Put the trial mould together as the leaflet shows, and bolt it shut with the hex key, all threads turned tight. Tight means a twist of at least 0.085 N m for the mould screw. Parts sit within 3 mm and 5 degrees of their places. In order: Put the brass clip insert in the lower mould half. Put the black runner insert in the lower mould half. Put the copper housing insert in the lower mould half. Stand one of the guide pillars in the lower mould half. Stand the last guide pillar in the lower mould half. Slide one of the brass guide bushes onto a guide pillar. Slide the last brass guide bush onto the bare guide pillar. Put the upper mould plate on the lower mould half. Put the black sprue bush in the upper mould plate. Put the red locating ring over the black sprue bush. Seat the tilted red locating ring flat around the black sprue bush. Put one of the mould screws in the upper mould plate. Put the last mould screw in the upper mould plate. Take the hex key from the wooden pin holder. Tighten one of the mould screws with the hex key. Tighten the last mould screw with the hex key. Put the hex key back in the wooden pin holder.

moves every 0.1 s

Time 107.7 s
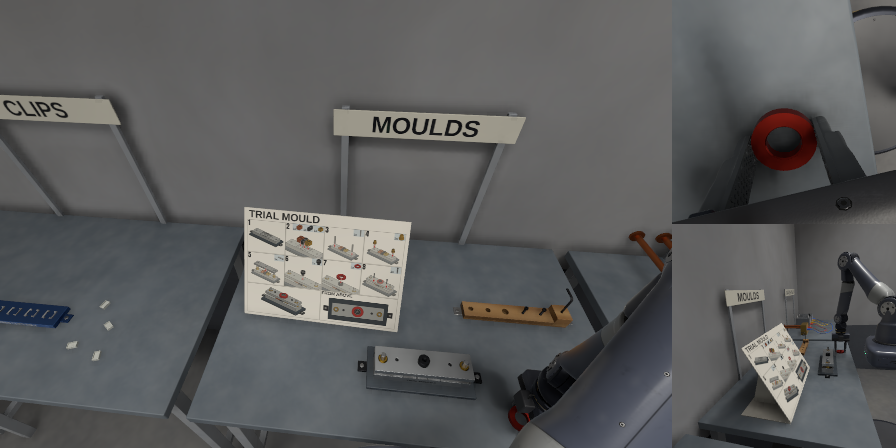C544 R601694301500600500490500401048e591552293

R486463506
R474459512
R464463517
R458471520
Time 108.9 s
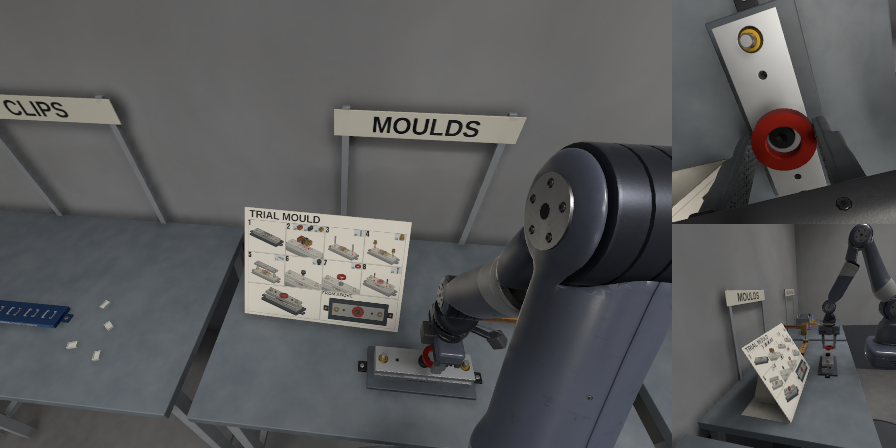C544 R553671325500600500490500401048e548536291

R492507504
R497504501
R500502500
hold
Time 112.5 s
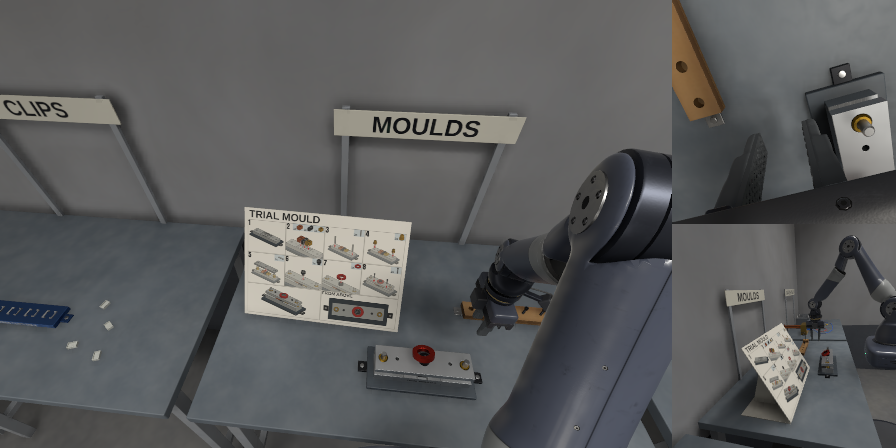C544 R586669344499600500490500400032e564541297

R547503522
R548504522
R547506523
R546507523
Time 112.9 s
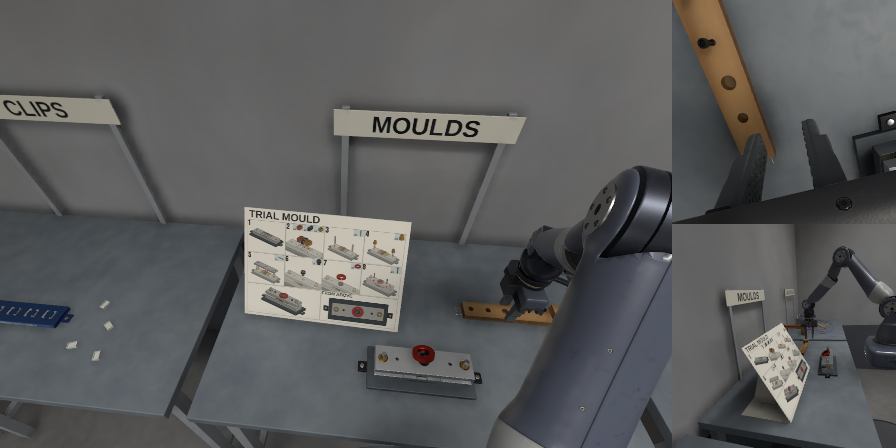C544 R607671354499600500490500400032e575550303

R547510522
R545512520
R537513517
R528514513
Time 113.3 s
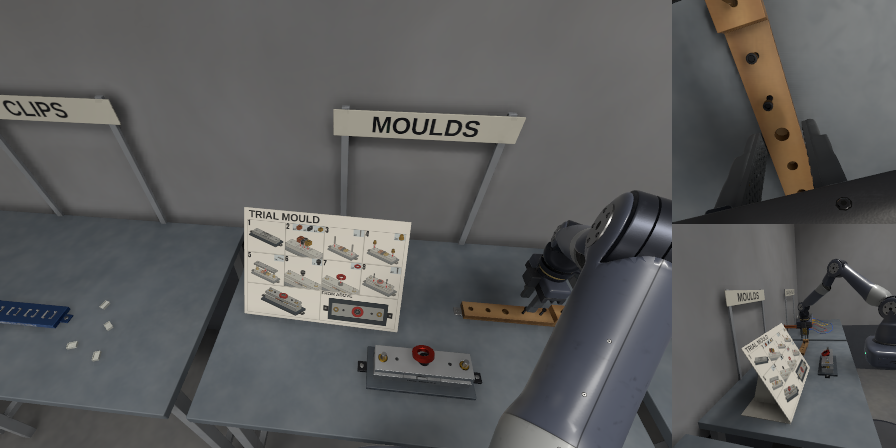C544 R624676362499600500490500400032e586562309

R516511507
R507508503
R501503501
R500501500500501500500
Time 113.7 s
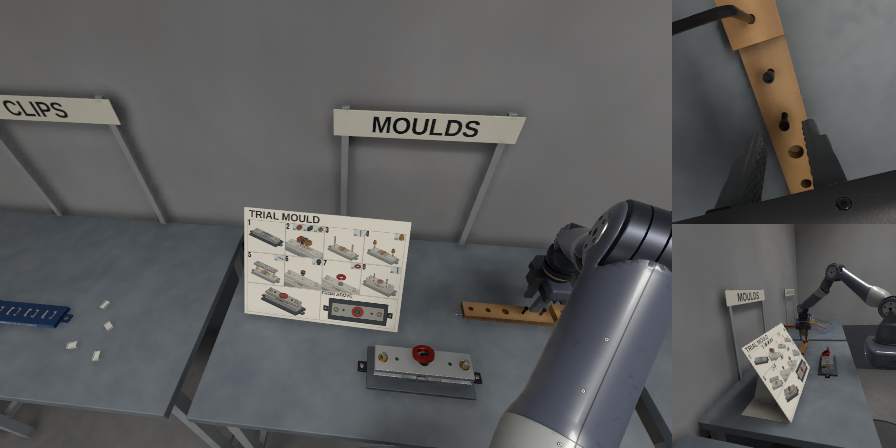C544 R628680364500600500490500400032e589567311

hold
hold
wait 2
R499498498
hold
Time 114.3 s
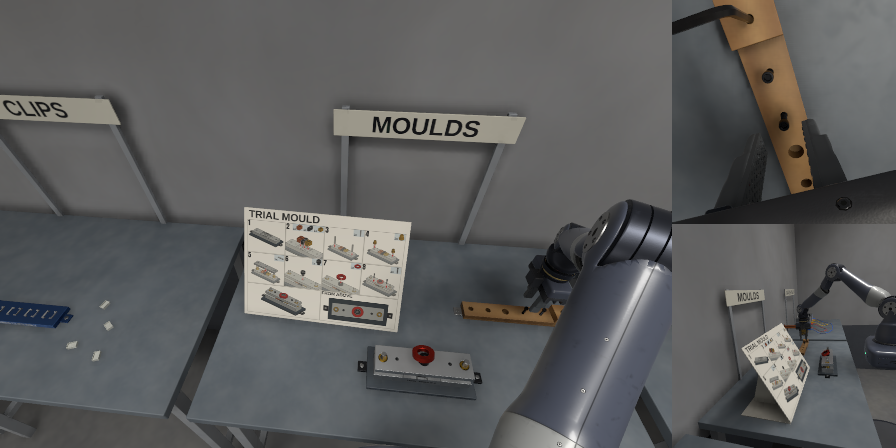C544 R628679364500600500490500401032e589567311

hold
hold
R499507499
R499515499
R500517499
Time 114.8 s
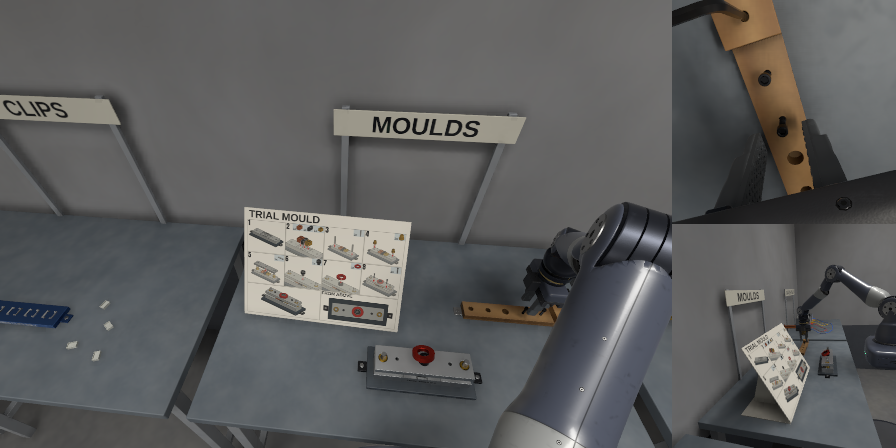C544 R627684364500600500490500401032e589569312

R500513499
R500508499
hold
hold
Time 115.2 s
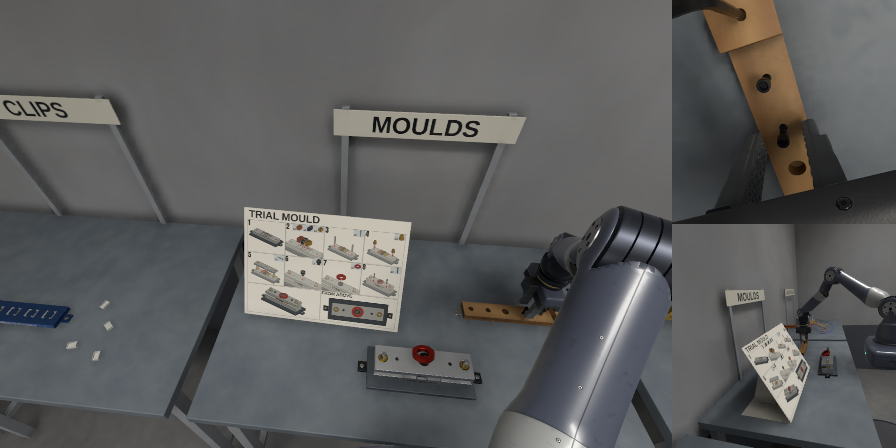C544 R628687364500600500490500401032e590571313

R500498499500500500468
hold
R499499499
hold
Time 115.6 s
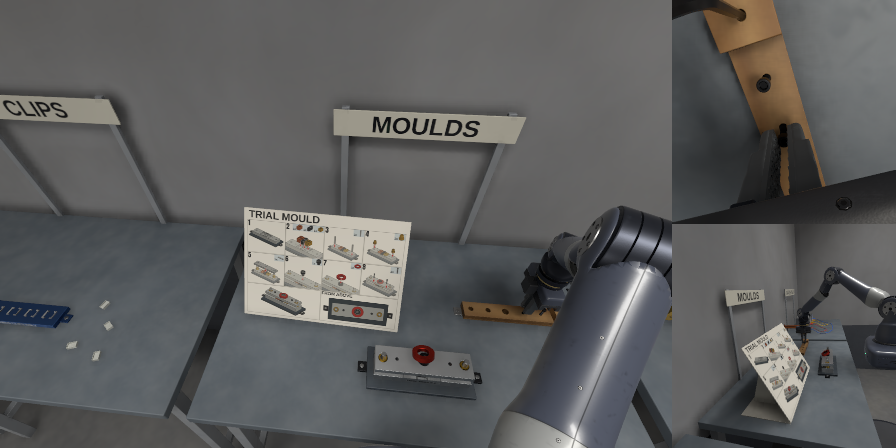C544 R627687364500600500490500401009e590571313

hold
hold
R500498499
R500489499
R499478499
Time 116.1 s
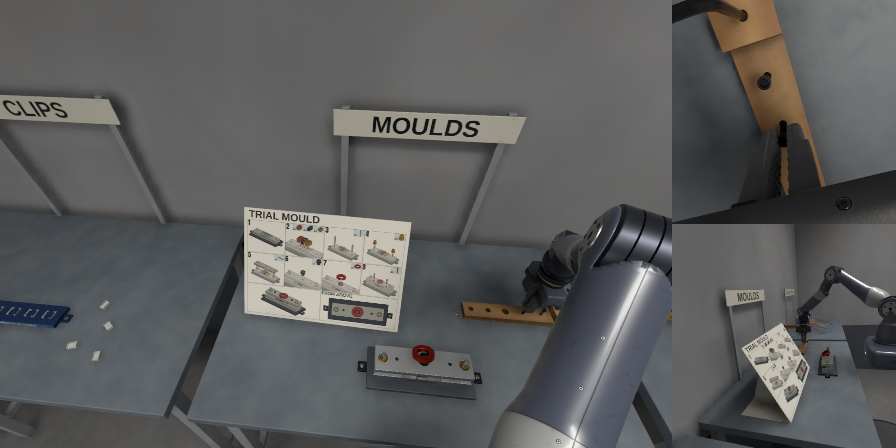C544 R627684364500600500490500401009e590570313

R491467496
R481462492
R469465487
R459473483500500500500
